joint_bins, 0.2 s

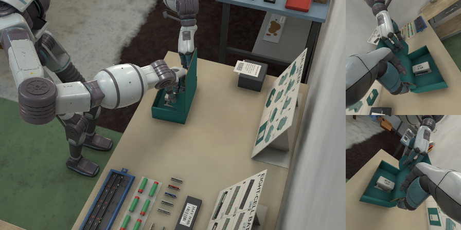R joints 118 50 -112 107 110 -39 -41, 671 -109 1003, 11 1 -99, 12 99 2, 30, tips 20 19 153, 29 68 155, 6 71 155. L joints 70 41 -49 112 71 -72 -18, 657 63 1002, 11 0 -99, -31 95 -3, 39, tips 19 -21 154, 29 -71 155, 6 -90 155. Torso joints 501. Base. Camera 1093 -1195 2352, -23 57 -79, 94 34 -3

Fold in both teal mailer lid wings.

129 129 127 129 125 130 133 48 128 130 128 128 127 128 128 127 128 128 128 128 130 125 128 133 73 128 128 128 128 129 128 128 128 128 128 128 128 128
